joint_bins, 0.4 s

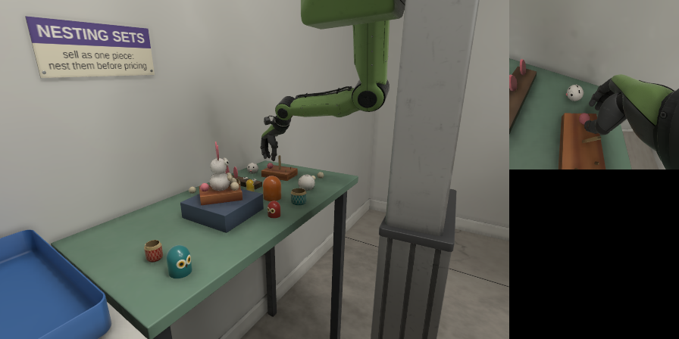R joints -6 22 91 -54 38, 447 -342 75, 0 0 -100, 87 -49 0, 31, tips 15 24 124, 24 70 126, 6 70 125, -10 40 66. Torso joints 944. Base. Camera -145 639 376, 54 -79 -29, -83 -55 -5

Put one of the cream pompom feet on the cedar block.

99 152 179 69 207 83 128 128 128 128 128 128 128 128 128 128 128 128 128 128 128 128
